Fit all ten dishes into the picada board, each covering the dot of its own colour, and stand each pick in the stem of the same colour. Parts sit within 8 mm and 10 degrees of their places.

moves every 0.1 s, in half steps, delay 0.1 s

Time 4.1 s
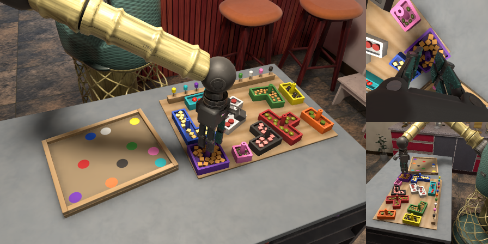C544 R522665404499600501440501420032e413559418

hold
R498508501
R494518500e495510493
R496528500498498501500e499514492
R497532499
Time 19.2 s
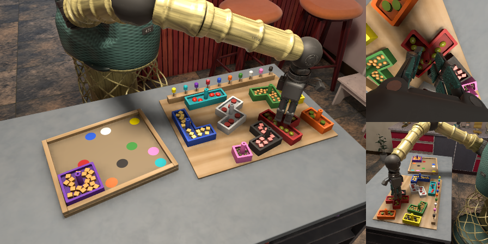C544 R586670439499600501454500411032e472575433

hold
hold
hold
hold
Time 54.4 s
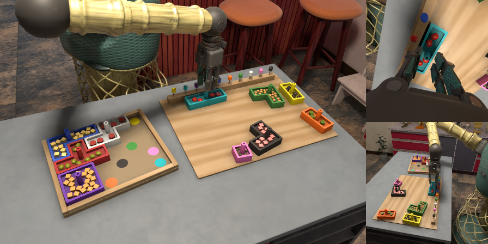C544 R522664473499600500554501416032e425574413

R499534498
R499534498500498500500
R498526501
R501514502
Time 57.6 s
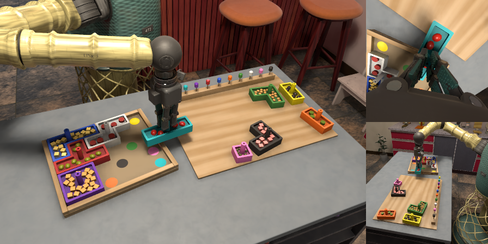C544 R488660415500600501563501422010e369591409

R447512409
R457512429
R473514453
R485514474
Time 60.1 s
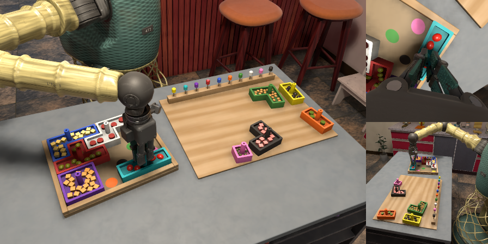C544 R474669392500600500565500424010e356600411

R503504501
R501502502
hold
hold
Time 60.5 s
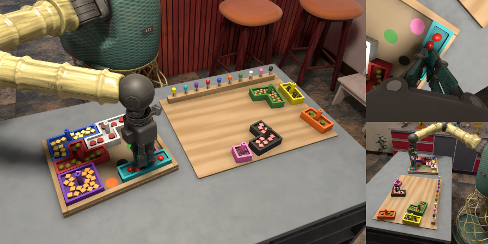C544 R474670392500600500565500424010e356600411

hold
R501498502
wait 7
R501498502500500500522
hold
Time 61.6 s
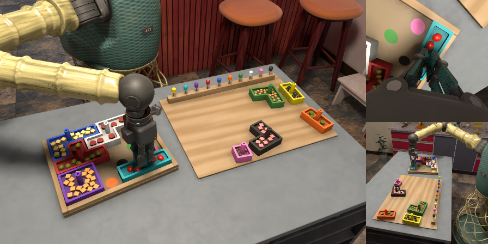C544 R474670392500600500565500424010e356600411

hold
hold
hold
hold
R500488500
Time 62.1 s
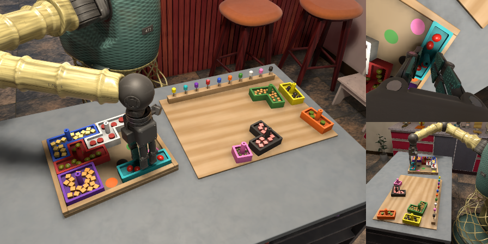C544 R474670392500600500565500424032e356600411

R503474501
R508452503
R518438508498496501500
R543448515498492501500
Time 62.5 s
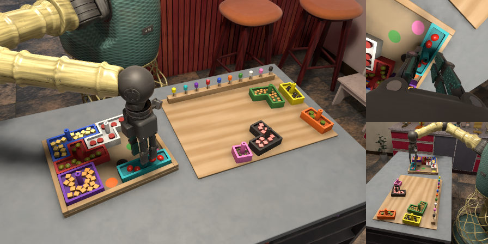C544 R475663392500600500565499424032e356598411

R570472524501490502500e565470485
R597490532501482502500e593470480
R614500538500474500500e611466481
R623500543500470500500e619466485
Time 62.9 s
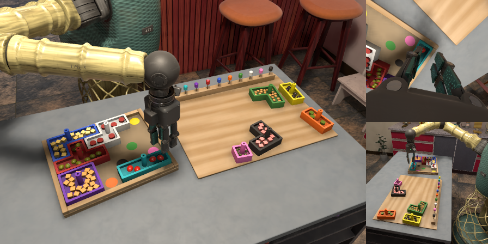C544 R491658397499600500574500432032e370591409

R626498545500468500500e623472490
R627500544499468498500e621478495
R627500542499468498500e623484500
R625500543500468500500e625488506
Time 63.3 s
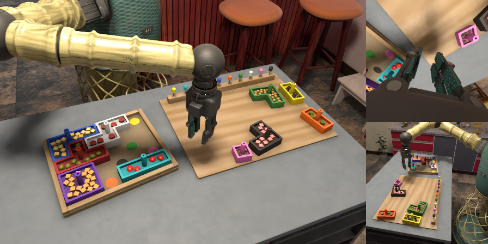C544 R518658406499600500587500451032e396585407

R627500544502468499500e625494510
R627500544501468497500e624498515
R625500543499468498500e620502521
R621500540499472498500e618506526
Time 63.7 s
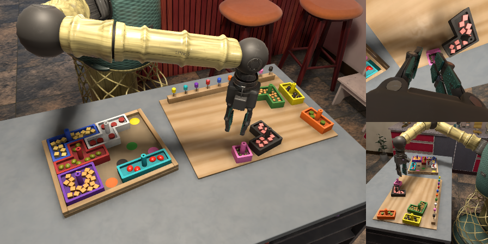C544 R545658415499600501596501473032e424583409

R614502538499476498500e611506531
R594510531499484498500e588510527
R568520525e566516521
R537526511499498498500e536516509
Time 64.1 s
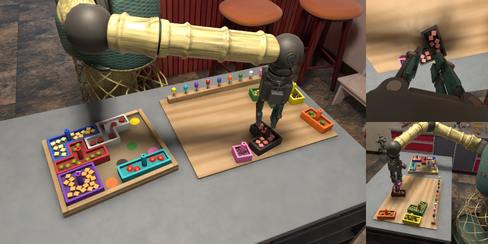C544 R567659423498600500599502487032e447585415

R514528503e513514501
R502518499
R500508500
hold
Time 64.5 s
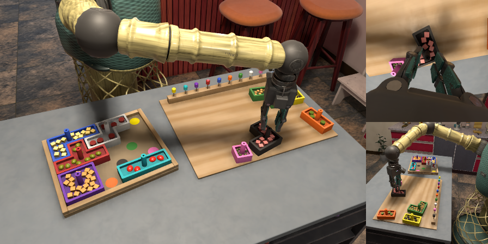C544 R570664424499600500599501488032e453587417

R500500500
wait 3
R500510500
R500522500
R500532500
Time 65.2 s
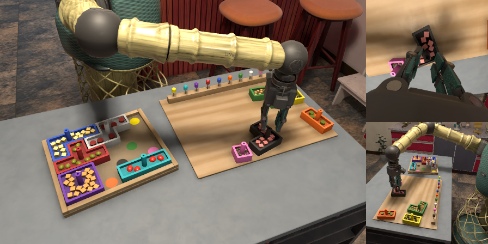C544 R570665424499600500599501488032e452588416

R500534500
R500524500
R500510500
R500502500
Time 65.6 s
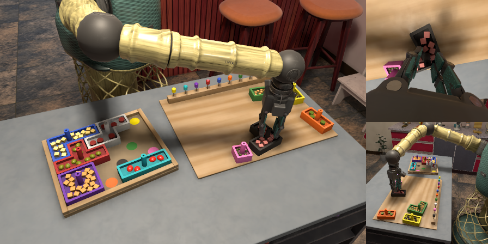C544 R570671424499600500599501488032e453590416

Re497506497
R500500500
hold
R501498502499500498474
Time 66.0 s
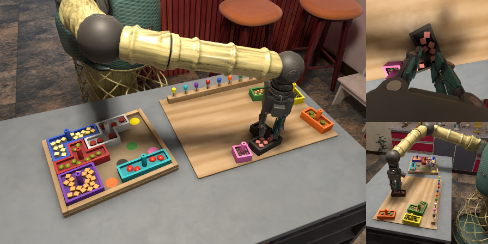C544 R570672423499600500599501488032e453591416

R501498502
hold
hold
hold
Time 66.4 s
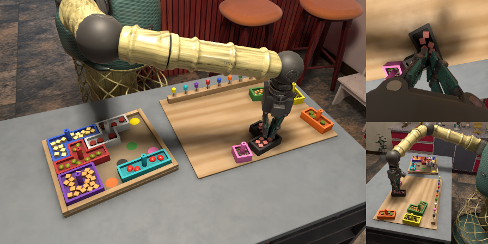C544 R570672424500600500599500488011e453591416

hold
R500486500
R500468500
R494438500500504500500e491472504
R483416500498508501500e482464503
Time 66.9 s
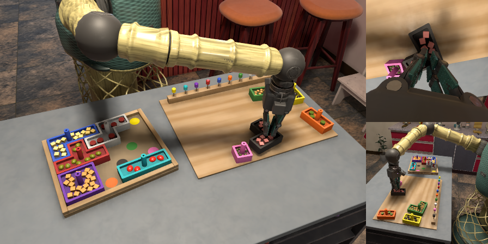C544 R570668423500600500599500488011e452589416

R465416494498516501500
R444434490500522500500
R420460483502534499500
R399480478501544502500e402482477
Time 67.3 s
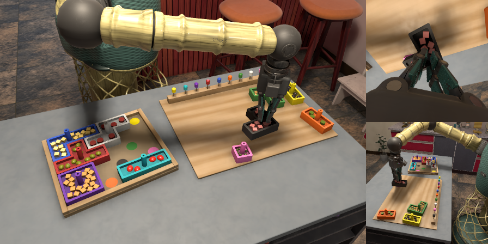C544 R561652422500600499597499474011e444581415

R380492475501552502500e386490474
R369498473500558500500e371490478
R364498472500562500500e367494484
R365498474501564502500e369500490
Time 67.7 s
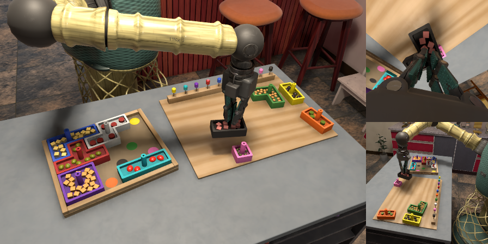C544 R535651416501600499579499439011e420578410

R365498474501564502500e369504496
R364500472501562502500e367510501
R364498472501562502500e367520506
R364498472501564502500e366530510
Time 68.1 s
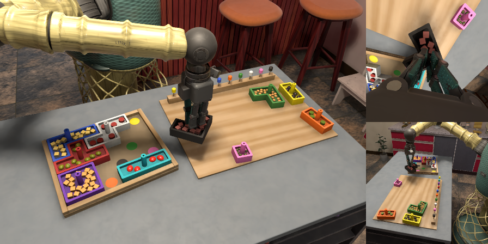C544 R507651410500600499543499410011e391579409

R364500472501562502500
R362500473501562502500
R365502474501554502500
R374506475501544502500e382570528
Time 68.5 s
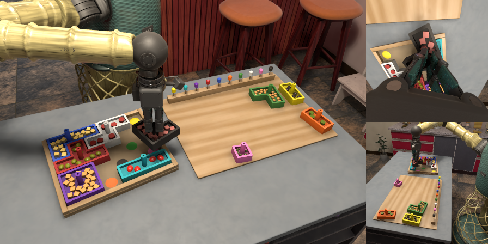C544 R478651404499600499499499400011e362586412

R401524479501528502500
R429542485501516502500
R461544494501508502500
R485534500
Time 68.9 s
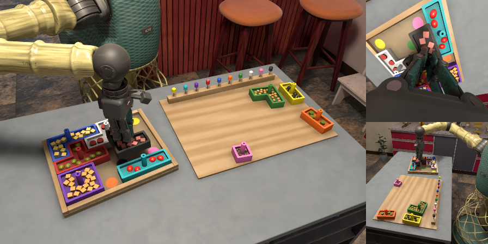C544 R459657400499600500481500402011e342600417

R496518501
R500508500
hold
hold
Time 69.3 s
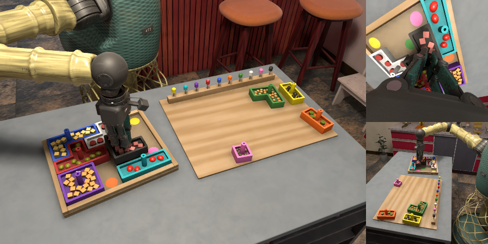C544 R458662400499600500480500402011e340602418

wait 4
R501498502
R500500504
R500504504
R499508503
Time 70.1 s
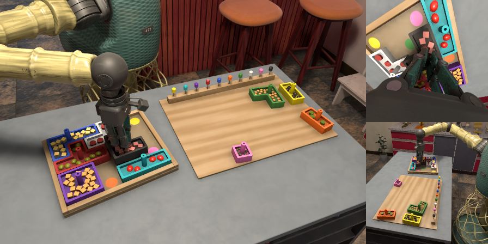C544 R457662400499600500480500402011e340602418

R501508502
R501508502
R501508502
R501510502
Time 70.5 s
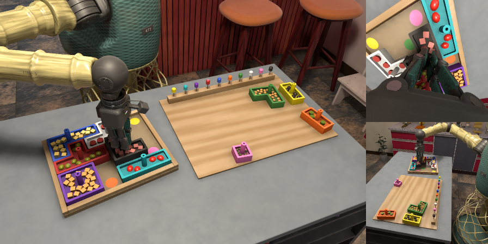C544 R457664400499600500480500402011e340603418

R501510502
R501508502
R500508500
R500508500
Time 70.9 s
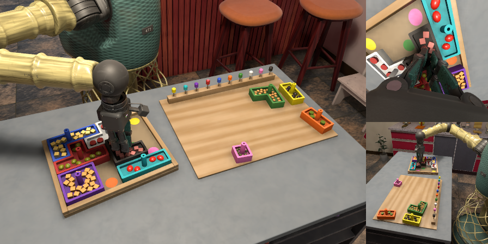C544 R457667400499600500480500402011e340603418

R501508502
R501508502
R501506502
R501504502
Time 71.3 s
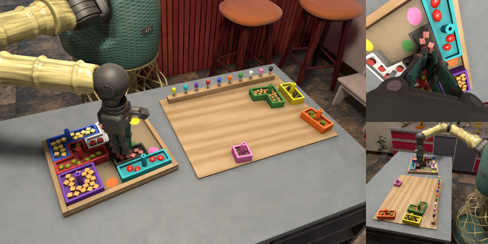C544 R457669400499600500480500402011e340604418

R501502502
hold
hold
R501500502501502502521
hold
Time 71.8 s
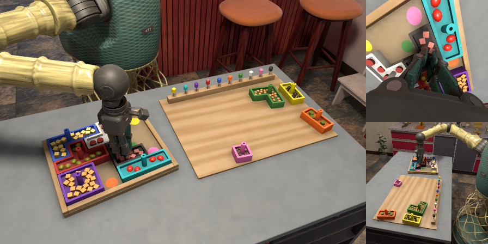C544 R457670400499600500480500402011e340604418

R501500502500500500500
hold
hold
hold
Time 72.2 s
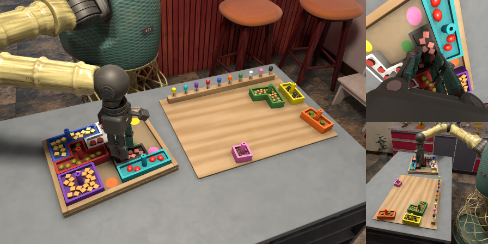C544 R457670400499600500480500402032e340604418

R501486502
R501470502
R509448505
R520436513498496501500
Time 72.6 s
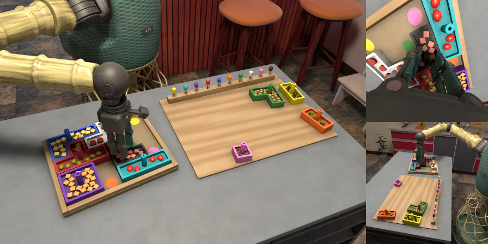C544 R457667400499600500480500402032e340603418

R543452528498492501500
R566478542501488502500e563454479
R590494559501478502500e588446473
R607498569500470500500e605442473
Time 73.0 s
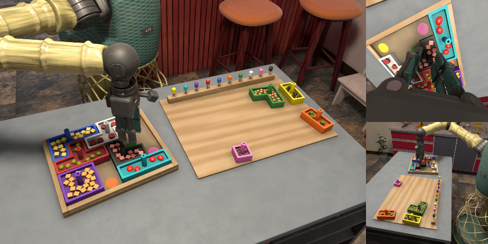C544 R466658406498600499485499401032e348595416

R614498575501462497500e613444476
R614500575501456497500e619450480
R614500575502454499500e623454485
R616500574502454499500e630460491
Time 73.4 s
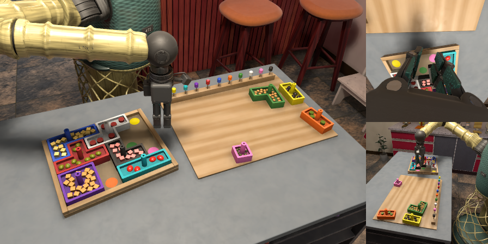C544 R489658421498600499511499401032e372583411

R617500576501454497500e630468496
R614500575501454497500e627476501
R616500574501454497500e631482506
R616502574501454497500e630488513
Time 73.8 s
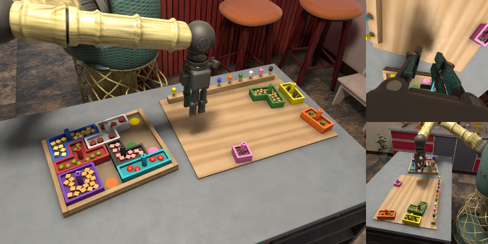C544 R513658437498600499544500410032e400575410

R616500574499454498500e628492518
R613498573499454498500e627498522
R613500573502454499500e625502528
R615502572502454499500e623506533
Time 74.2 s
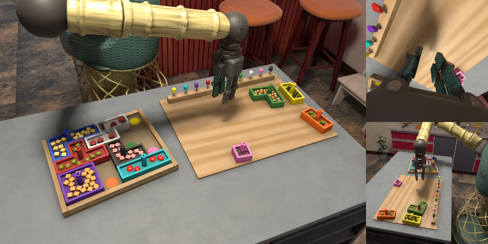C544 R537658452499600499571500430032e428573414

R616500574501454497500e621512538
R616500574501456497500e619514545
R613500571499464498500e613516550
R607502567499474498500e605516553
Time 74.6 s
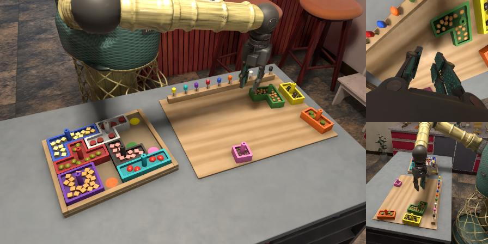C544 R562658468498600500590501457032e455575422

R589510557501484497500e588518547
R566518542501492497500e564518535
R537524522499496498500e538518519
R516528507
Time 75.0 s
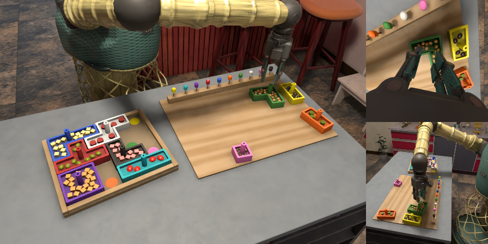C544 R581660481498600500595502470032e474579433

R504520500
R502508499
R500502500
hold
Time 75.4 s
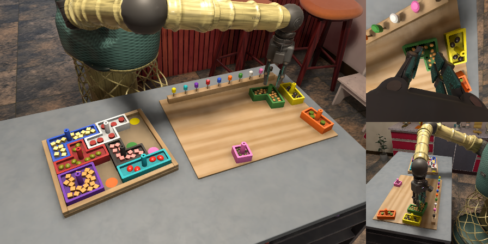C544 R583664482499600500596501471032e477581434

hold
hold
hold
R500510500
R500522500
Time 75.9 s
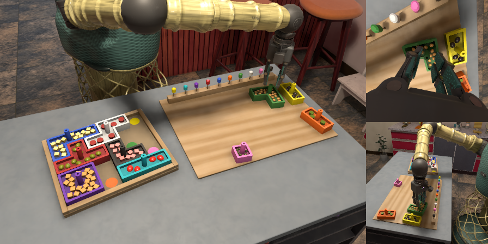C544 R583665482499600499596501471032e477581434

R498532501501500497500
R498532501
R498522501e502516495
R500510500
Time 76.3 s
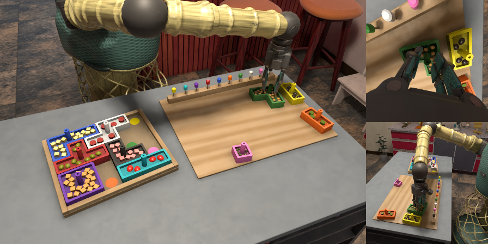C544 R583671482500600500596500471032e477583433

R502504499
hold
hold
R500498500500500500474
hold
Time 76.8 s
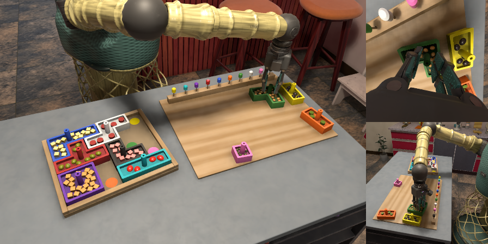C544 R583672482500600500596500471032e478585432

hold
hold
hold
hold
R500486500
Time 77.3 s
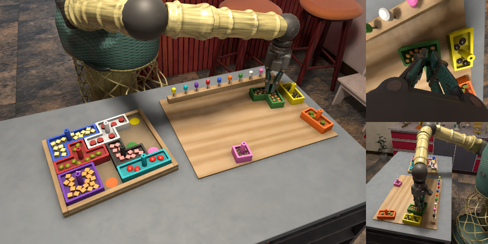C544 R583672482500600500596500471010e477585432

R497472499
R484454493500504500500
R466444486500510500500e462470485
R441446470500522500500e439468471
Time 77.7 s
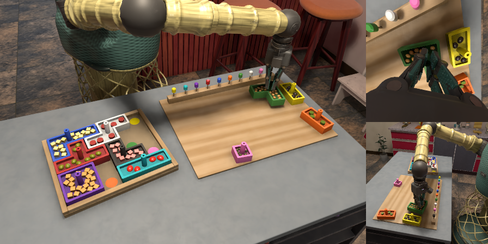C544 R582667481500600500595500470010e475581432

R420456457500536500500e419464464
R404468448500554500500e405460462
R399480448501570502500e400462467
R399488448501578502500e400466471
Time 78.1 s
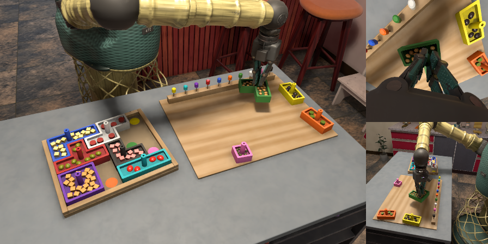C544 R566658472501600500584499446010e459574425

R402494449501580502500e402470475
R402496449501582502500e401472479
R402496449501580502500e403476483
R402498449499580503500e399478484
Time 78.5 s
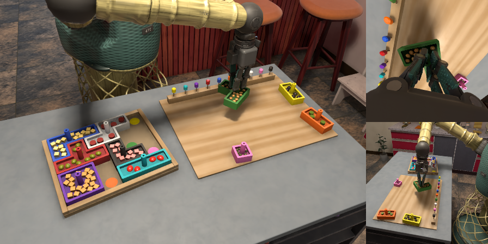C544 R545656461501600500540500408010e437567419

R402498449498580501500e399482489
R402498449500582500500e396486492
R402498449501582502500e395490495
R401498447501580502500e395496497
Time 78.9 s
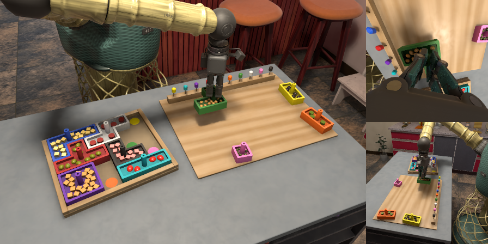C544 R524656450500600499482499402010e414564416

R403498446501580502500e392500500
R402498449501580502500e394504504
R402498449499580503500e395512506
R402498449499582503500e391518507
